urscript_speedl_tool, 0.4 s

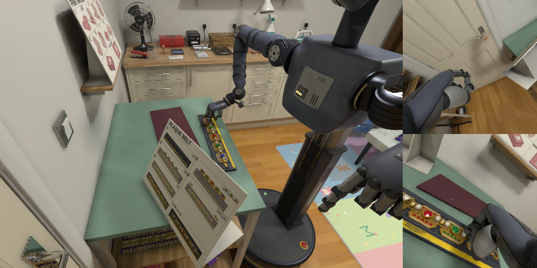R 70 674 964, -28 95 -13, -93 -30 -19, 0, tips 21 44 80, 17 48 125, 6 44 74, -10 40 66, -22 39 59. L 276 305 206, 0 100 0, 93 0 37, 0, tips 33 -78 94, 28 -110 121, 5 -40 64, -10 -38 59, -22 -37 55. Base. Camera 718, 2 62 78, 100 -3 0

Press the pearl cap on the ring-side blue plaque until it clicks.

speedl(in_tool([-0.065, 0.005, -0.017, 0.00, 0.00, 0.00]), a=5) # right
rq_move(255) # right
set_thumb([0.000, 0.000, 0.000]) # right
set_index([-0.001, -0.003, -0.001]) # right
set_middle([0.000, 0.000, 0.000]) # right
set_ring([0.000, 0.000, 0.000]) # right
set_little([0.000, 0.000, 0.000]) # right
speedl(in_tool([0.000, 0.000, 0.000, 0.00, 0.00, 0.00]), a=5) # left
rq_move(255) # left
set_thumb([0.000, 0.000, 0.000]) # left
set_index([0.000, 0.000, 0.000]) # left
set_middle([0.000, 0.000, 0.000]) # left
set_ring([0.000, 0.000, 0.000]) # left
set_little([0.000, 0.000, 0.000]) # left
set_base([0.000, 0.000, 0.000])
